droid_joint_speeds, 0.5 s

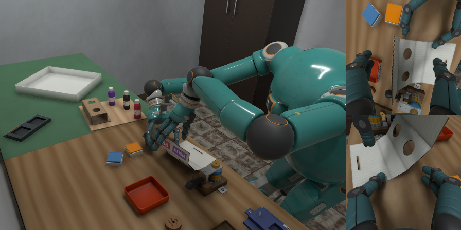R joints 80 31 -35 71 -81 77 -162, 556 53 23, -19 79 -59, 94 32 12, 79, tips 0 -49 146, 12 47 147, -12 47 147. L joints 110 63 -71 112 -101 84 -64, 541 122 95, 32 -3 -95, -72 -66 -22, 126, tips 0 75 146, 12 -74 146, -12 -73 146. Torso joints 376. Base. Camera 598 865 630, -7 -86 -51, -100 5 5

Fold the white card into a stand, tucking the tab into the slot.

[0.00, 0.00, 0.00, 0.00, 0.00, 0.00, 0.00, 0.34, 0.000, 0.000, 0.000, 0.000, 0.000, 0.000, 0.000, 0.000, 0.000, 0.13, 0.04, 0.07, -0.26, 0.18, 0.13, -0.31, 0.20, 0.000, -0.032, -0.001, 0.000, 0.035, 0.002, 0.000, 0.036, 0.001, 0.000, 0.000, 0.000, 0.000]
